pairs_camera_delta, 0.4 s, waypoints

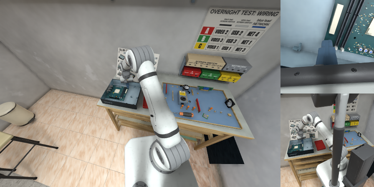R -120 -67 909, 0 65 76, -99 11 -9, 0. Base. Camera 1536, 0 -64 -76

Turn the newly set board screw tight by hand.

position x=+0 y=+5 z=+5 rotation rx=+0.0 ry=+18.2 rz=+21.5 | base forward=+0 left=+0 turn_left=+0.0
